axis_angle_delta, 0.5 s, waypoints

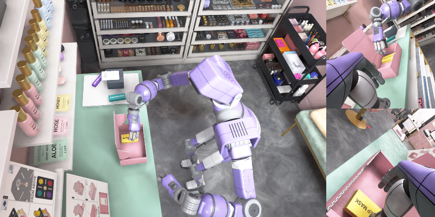R 521 -50 906, 23 1 -97, -5 100 0, 57, tips 15 10 125, 21 82 126, 4 82 125, -13 83 122. L 389 286 979, 12 -23 -97, -46 85 -26, 30, tips 15 -24 124, 21 -69 125, 4 -70 125, -13 -70 122. Base. Camera 566 588 2180, -17 -51 -84, -98 18 8

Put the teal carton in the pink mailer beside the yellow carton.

right position: -6.6 -6.1 3.8; rotation: -0.04 0.97 0.25 0.2; gripper: 5.7; thumb: 0.0 0.0 0.0; index: 0.0 0.0 0.0; middle: 0.0 0.0 0.0; ring: 0.0 0.0 0.0
left position: 0.0 0.0 0.0; gripper: 3.0; thumb: 0.0 0.1 0.0; index: 0.0 0.0 0.0; middle: 0.0 0.0 0.0; ring: 0.0 0.0 -0.1
base: 0.0 0.0 0.0
